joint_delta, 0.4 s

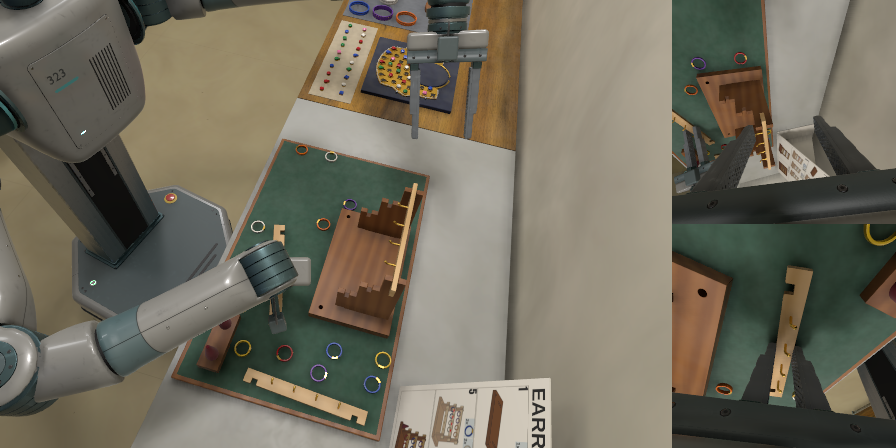R joints 83 35 -82 93 106 -82 -62, 599 -97 31, -20 36 -91, -88 -48 1, 23. L joints 96 36 -67 73 96 -83 146, 782 194 281, 34 -45 -82, 92 34 20, 82. Torso joints 575. Base. Camera 826 -407 828, -19 50 -84, 89 45 7

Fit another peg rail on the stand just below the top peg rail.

R536509514555457504458477 L500500500501500501500500 B500500500
